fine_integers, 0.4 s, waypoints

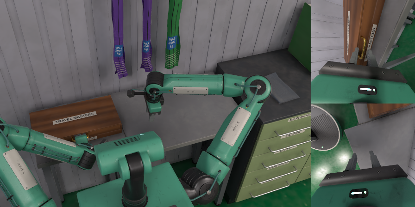R 469 -229 187, 17 2 -99, 97 -16 16, 40. L 549 68 62, 87 -5 -49, -49 3 -87, 28. Base. Camera -485 195 1282, 64 -30 -70, -40 -92 3
46897,-22879,18724,23135,19692,2152,4024,54873,6777,6200,-15343,16313,-9482,2766,0,0,0

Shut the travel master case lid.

46868,-22877,18731,23136,19693,2159,4024,51982,7522,9004,-15825,16874,-8929,3327,-9,-16,0
